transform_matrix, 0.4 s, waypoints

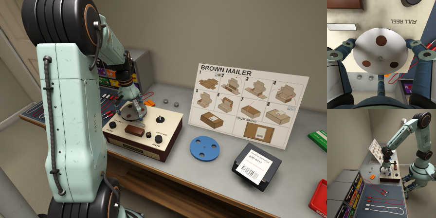R 405 142 928, -3 -1 -100, 56 83 -2, 119, tips 0 -70 147, 57 31 147, -60 33 147. Base. Camera -108 -242 1454, 69 31 -65, 33 -94 -8
matrix: -0.827 0.561 -0.026 0.405 0.562 0.827 -0.012 0.142 0.015 -0.025 -1.000 0.928; gripper: 0.119; thumb: 0.000 -0.070 0.147; index: 0.057 0.031 0.147; middle: -0.060 0.033 0.147
base: 0.000 0.000 0.000

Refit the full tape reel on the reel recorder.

matrix: -0.827 0.561 -0.027 0.405 0.561 0.827 -0.012 0.142 0.015 -0.025 -1.000 0.929; thumb: 0.000 -0.071 0.147; index: 0.058 0.032 0.147; middle: -0.061 0.034 0.147
